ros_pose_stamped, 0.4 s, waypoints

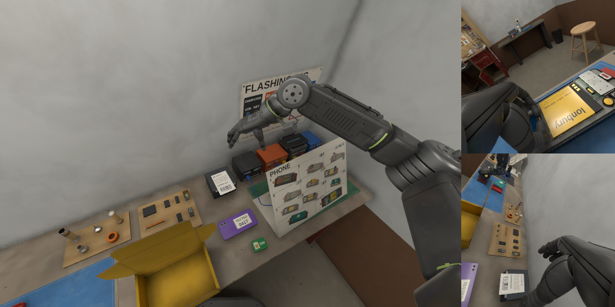R 508 -56 1143, 0 0 -100, 17 99 0, 81, tips 13 -10 103, 18 89 104, 3 90 105, -11 90 102, -24 88 86. L 2 650 789, -9 21 -97, 90 44 1, 4, tips 15 -27 90, 16 -49 91, 5 -37 54, -9 -35 48, -18 -35 44. Base. Camera 133 1 1506, 69 -1 -72, -2 -100 0
right_pose: {position: {x: 0.5081, y: -0.0561, z: 1.1430}, orientation: {x: 0.085, y: 0.996, z: -0.001, w: 0.001}}
right_gripper: {position: 0.0806}
right_thumb: {thumb_x: 0.0125, thumb_y: -0.0104, thumb_z: 0.1033}
right_index: {index_x: 0.0177, index_y: 0.0891, index_z: 0.1042}
right_middle: {middle_x: 0.0033, middle_y: 0.0897, middle_z: 0.1053}
right_ring: {ring_x: -0.0105, ring_y: 0.0900, ring_z: 0.1022}
right_little: {little_x: -0.0236, little_y: 0.0879, little_z: 0.0857}
left_pose: {position: {x: 0.0017, y: 0.6504, z: 0.7892}, orientation: {x: -0.524, y: -0.844, z: -0.064, w: 0.095}}
left_gripper: {position: 0.0035}
left_thumb: {thumb_x: 0.0149, thumb_y: -0.0270, thumb_z: 0.0901}
left_index: {index_x: 0.0156, index_y: -0.0491, index_z: 0.0913}
left_middle: {middle_x: 0.0054, middle_y: -0.0372, middle_z: 0.0538}
left_ring: {ring_x: -0.0088, ring_y: -0.0354, ring_z: 0.0480}
left_little: {little_x: -0.0182, little_y: -0.0346, little_z: 0.0439}
base: {forward: 0.0000, left: 0.0000, turn_left: 0.000}

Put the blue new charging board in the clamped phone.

right_pose: {position: {x: 0.5081, y: -0.0563, z: 1.1431}, orientation: {x: 0.085, y: 0.996, z: 0.000, w: 0.001}}
right_thumb: {thumb_x: 0.0125, thumb_y: -0.0103, thumb_z: 0.1033}
right_index: {index_x: 0.0178, index_y: 0.0890, index_z: 0.1043}
right_middle: {middle_x: 0.0033, middle_y: 0.0896, middle_z: 0.1053}
right_ring: {ring_x: -0.0106, ring_y: 0.0899, ring_z: 0.1022}
right_little: {little_x: -0.0237, little_y: 0.0878, little_z: 0.0858}
left_pose: {position: {x: 0.0016, y: 0.6503, z: 0.7863}, orientation: {x: -0.525, y: -0.844, z: -0.063, w: 0.095}}
left_gripper: {position: 0.0004}
left_thumb: {thumb_x: 0.0146, thumb_y: -0.0297, thumb_z: 0.0888}
left_index: {index_x: 0.0161, index_y: -0.0461, index_z: 0.0896}
left_middle: {middle_x: 0.0053, middle_y: -0.0372, middle_z: 0.0538}
left_ring: {ring_x: -0.0090, ring_y: -0.0355, ring_z: 0.0479}
left_little: {little_x: -0.0179, little_y: -0.0346, little_z: 0.0438}
